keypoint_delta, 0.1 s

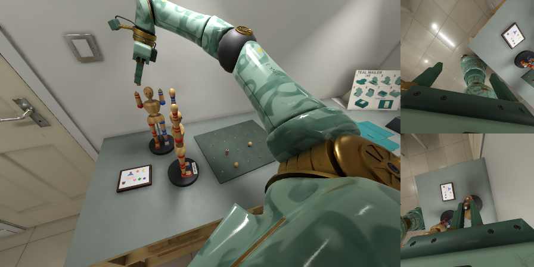R -227 188 501, -39 91 -12, -29 1 96, 14. L -383 172 11, 0 100 0, 70 0 72, 110. Base. Head -46 42. Camera 552, 0 67 74, 100 0 0

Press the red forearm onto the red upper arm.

R500508501495499514504499487 L501500500
